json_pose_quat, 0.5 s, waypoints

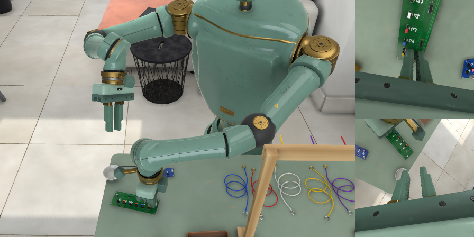R 589 -143 220, 45 26 -85, 89 -14 43, 20. L 616 2 15, 0 0 -100, -94 -35 0, 7. Camera 1033 385 851, -61 -43 -67, -57 82 0
{"right": {"position": [0.589, -0.143, 0.220], "rotation": [0.061, 0.705, 0.654, 0.266], "gripper": 0.020}, "left": {"position": [0.616, 0.002, 0.015], "rotation": [0.002, 0.821, -0.571, 0.002], "gripper": 0.007}}

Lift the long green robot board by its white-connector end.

{"right": {"position": [0.599, -0.137, 0.202]}, "left": {"position": [0.622, -0.014, 0.072], "rotation": [-0.011, 0.747, -0.657, 0.099], "gripper": 0.000}}
